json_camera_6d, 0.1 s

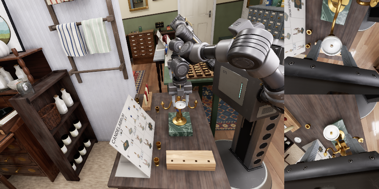R 236 -114 1022, 15 86 49, 91 7 -41, 76. L 203 49 815, 16 83 53, 98 -6 -19, 54. Base. Camera 780, -15 -85 -51
{"right": {"position": [0.236, -0.114, 1.022], "rotation": [0.384, -0.504, 0.774, 0.911, 0.070, -0.407], "gripper": 0.076}, "left": {"position": [0.203, 0.049, 0.815], "rotation": [0.126, -0.550, 0.825, 0.979, -0.063, -0.192], "gripper": 0.054}, "base": [0.000, 0.000, 0.000]}

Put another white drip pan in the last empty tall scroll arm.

{"right": {"position": [0.236, -0.114, 1.023], "rotation": [0.385, -0.502, 0.775, 0.911, 0.072, -0.406], "gripper": 0.076}, "left": {"position": [0.203, 0.048, 0.828], "rotation": [0.125, -0.555, 0.822, 0.979, -0.066, -0.194], "gripper": 0.044}, "base": [0.000, 0.000, 0.000]}
